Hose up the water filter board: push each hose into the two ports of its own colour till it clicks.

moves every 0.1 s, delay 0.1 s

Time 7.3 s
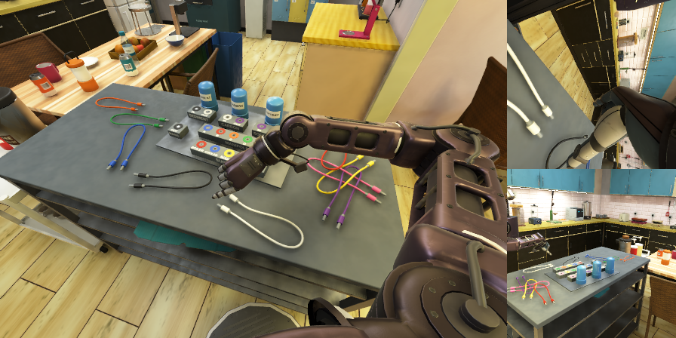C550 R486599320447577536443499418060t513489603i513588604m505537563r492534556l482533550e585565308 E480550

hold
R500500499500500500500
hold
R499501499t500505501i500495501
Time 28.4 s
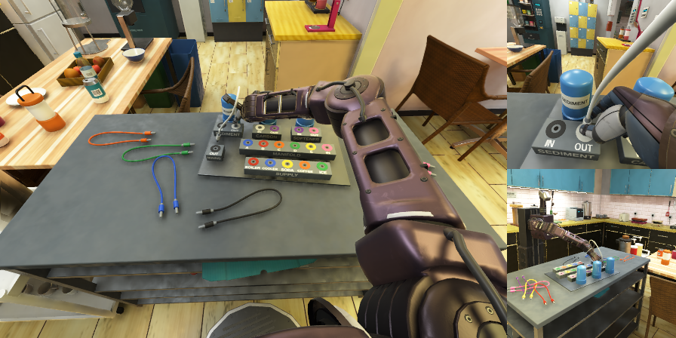C550 R488613401448582522536498593002t514530604i513550606m506538553r491536547l482535542e546552324 E480550

R498503498t502530484
R499506498501500499500
R499508497
R499509497
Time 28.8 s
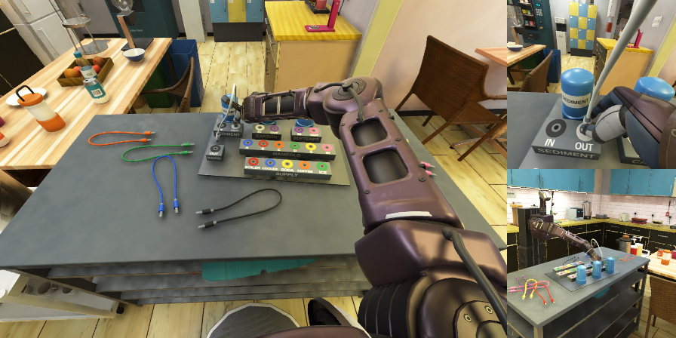C550 R487614401449583523536496593001t514530604i513550606m506538553r491536547l482535542e545552325 E480550

R499508497
R499510497499500500500
R499512497
R499514497
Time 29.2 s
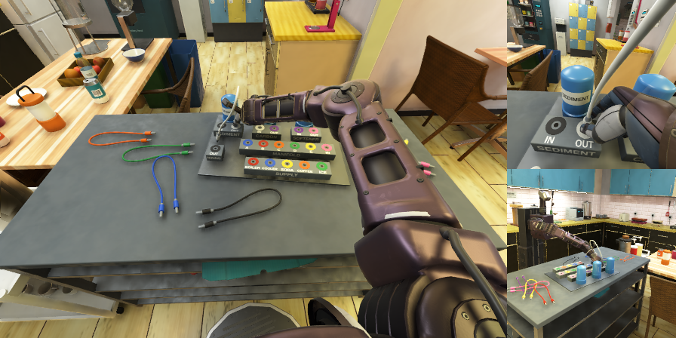C550 R487615401448582524536496593001t515531604i513550606m506538553r491536547l482535542e545553325 E480550

hold
hold
R499509497
hold
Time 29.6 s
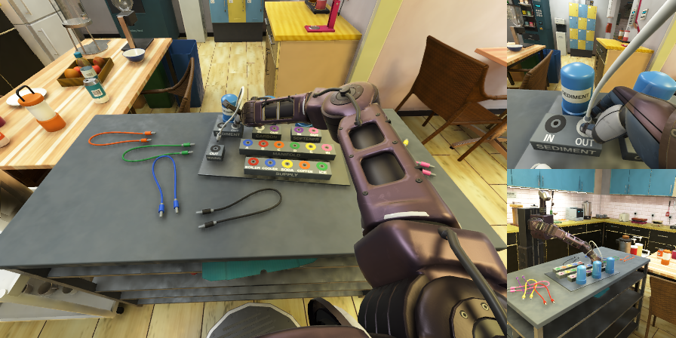C550 R487616401448582524536496593001t515531604i513551606m506538553r491536547l482535542e545554325 E480550

hold
hold
hold
hold
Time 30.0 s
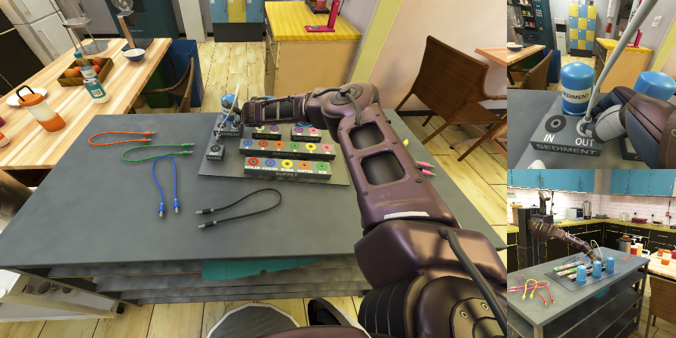C550 R487616401448582524536496593001t515531604i513551606m506538553r491536547l482535542e545555325 E480550

R499501498t501527487i506468483
R500495498t501525488i506471485
R500495498t501523489i505472486
R500495498t501523490i505474488
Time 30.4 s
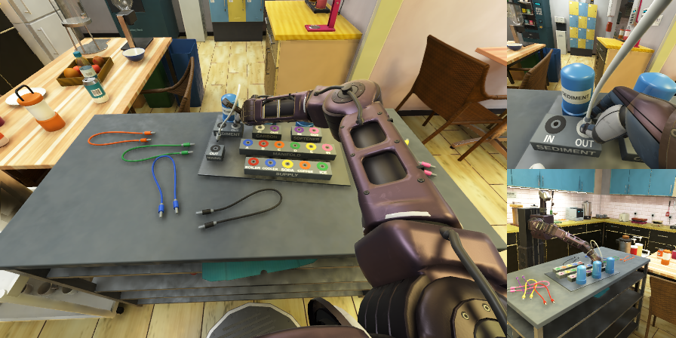C550 R488615400449583523536497593001t514530604i513550606m506538553r491536547l482535542e546553324 E480550

Rt502522490i505475488
Rt502522491i505476489
Rt501517494i503481493
Rt500506498i501493498
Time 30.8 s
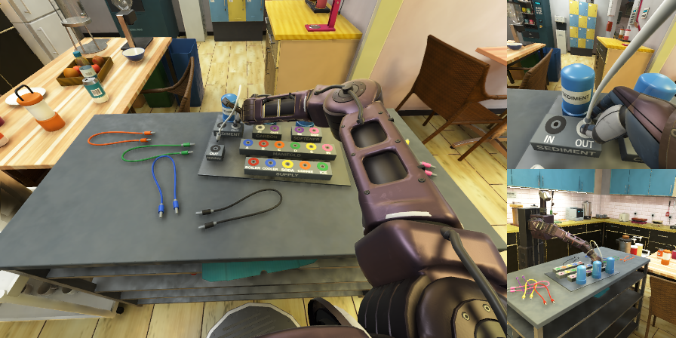C550 R488615400449583523536497593002t514530604i513550606m506538553r491536547l482535542e546553324 E480550

Rt500499500i500501500
R500497498t500497500i500503500
Rt500495500i499504500
Rt500491500i500506499m500498503r500499504l500499503
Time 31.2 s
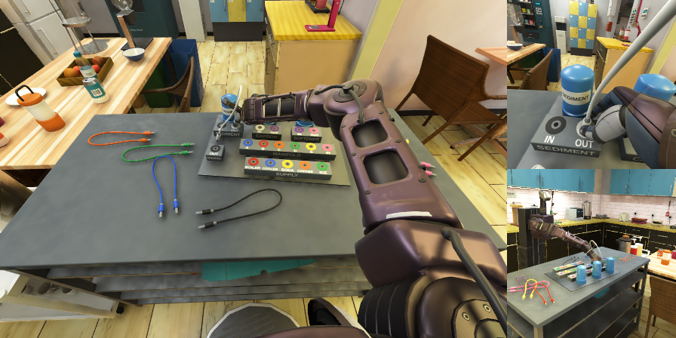C550 R488615400449583523536497593006t514528605i513554606m506538553r491536547l482535542e546553324 E480550

Rt499494500m500499503r500499503
Ri500502499m500499506r500498506l501498505
Rm500500505r500500503l500499502
Ri500499500m500500505r500500503l501498503
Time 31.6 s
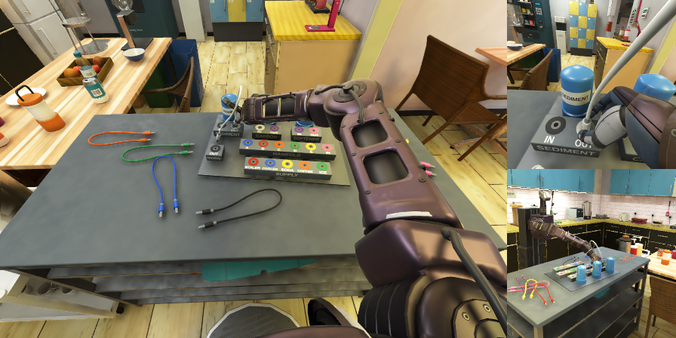C550 R488615400449583523536497593014t513521604i512558605m506536557r492534551l482533546e546553324 E480550

R500498498t500498500i500501500m500500502r500500502
R502494495m500500502l501499502
R505488491r500500502e511488498
R508481480e522481495
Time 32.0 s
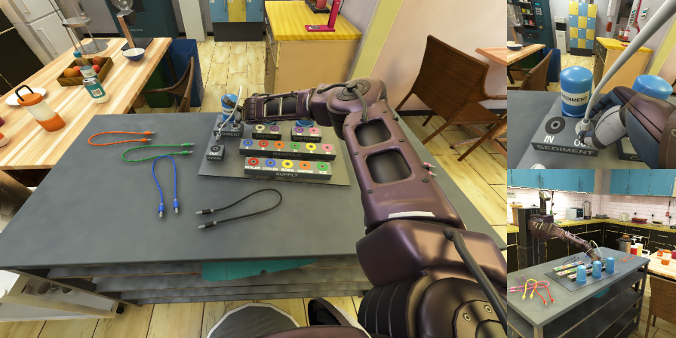C550 R488613399449583523536497593015t513520604i512559605m506536561r492534554l482532549e547552324 E480550

R510475470m499501501r500500501l500501501e530480493
R509472461e532480491
R507474457e530480489
R506475455e528481488
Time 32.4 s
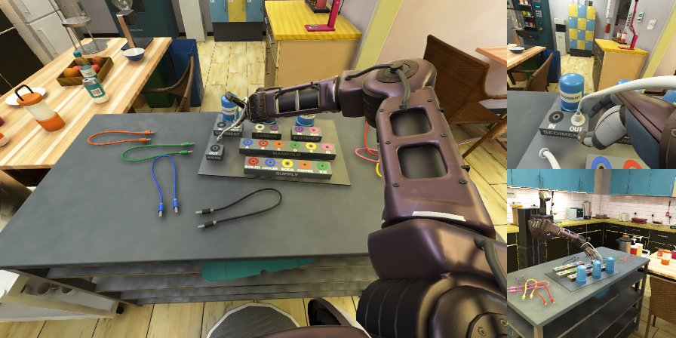C550 R492603387449583523536496593016t513519604i513560605m505537562r492534555l482533550e558544321 E480550

R505475453e525484488
R504475452e522486488
R504476451e518488489
R503479452e517487489
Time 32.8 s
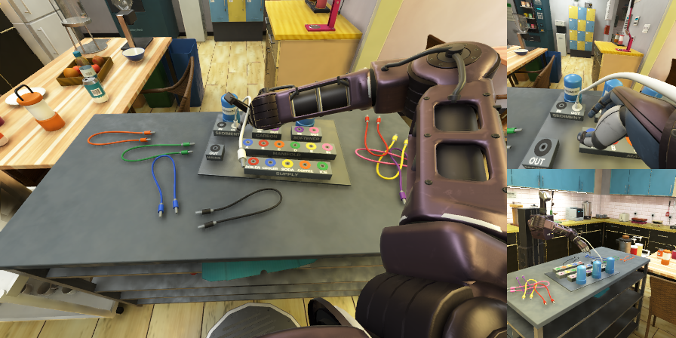C550 R494593367449582523536496593016t513519604i513560605m505537562r492534555l482533550e568537316 E480550

R502481455
R502484462
R501487469
R500493482
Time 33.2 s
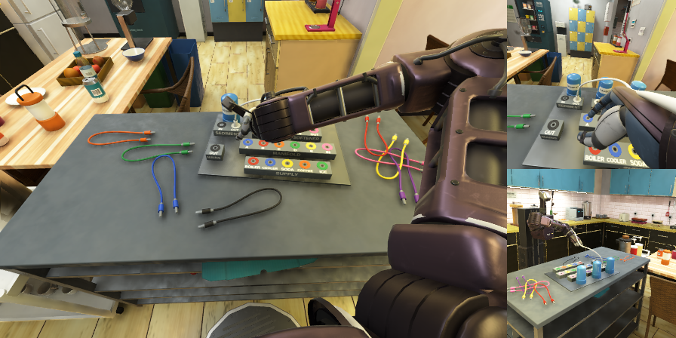C550 R495585350448582523536496593016t513519604i513560605m505537562r492534555l482533550e574532313 E480550

hold
hold
hold
hold
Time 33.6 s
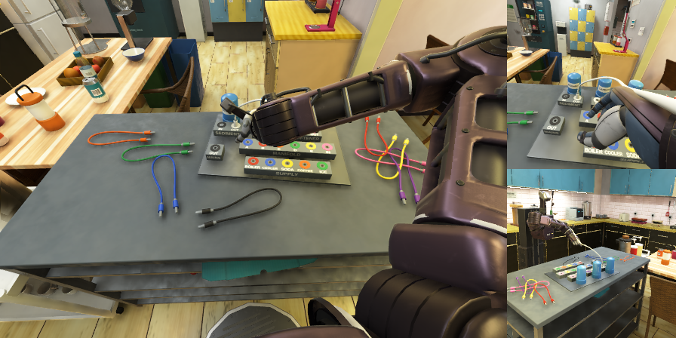C550 R495584347449583523536497593016t513519604i513560605m505537562r492534555l482533550e574531312 E480550

hold
hold
R499500499
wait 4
B500501499
B500503498
